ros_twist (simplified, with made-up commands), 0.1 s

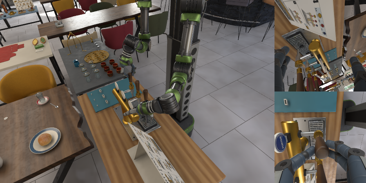R 422 21 308, -9 1 -100, -99 4 9, 20, tips 0 -18 144, 12 19 146, -12 19 146. L 583 360 293, 7 -54 -84, 83 -44 35, 126, tips 0 75 146, 12 -74 147, -12 -74 147. Base. Camera 893 893 1003, -39 -65 -66, -82 57 -8

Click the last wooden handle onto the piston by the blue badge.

right_twist: {linear: {x: 0.001, y: 0.001, z: -0.007}, angular: {x: 0.00, y: 0.00, z: 0.00}}
right_gripper: {position: 0.005}
right_thumb: {thumb_x: 0.000, thumb_y: 0.000, thumb_z: 0.000}
right_index: {index_x: 0.000, index_y: 0.000, index_z: 0.000}
right_middle: {middle_x: 0.000, middle_y: 0.000, middle_z: 0.000}
left_twist: {linear: {x: 0.000, y: 0.000, z: 0.000}, angular: {x: 0.00, y: 0.00, z: 0.00}}
left_gripper: {position: 0.126}
left_thumb: {thumb_x: 0.000, thumb_y: 0.000, thumb_z: 0.000}
left_index: {index_x: 0.000, index_y: 0.000, index_z: 0.000}
left_middle: {middle_x: 0.000, middle_y: 0.000, middle_z: 0.000}
cmd_vel: {linear: {x: 0.000, y: 0.000}, angular: {z: 0.00}}
